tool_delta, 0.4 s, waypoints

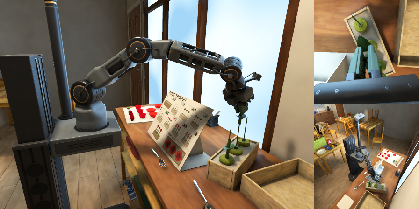R 341 227 700, 42 87 27, 53 0 -85, 9. Base. Camera 500, 0 28 96, 100 0 0

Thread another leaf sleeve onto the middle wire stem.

R487500522500500500491 B500500500
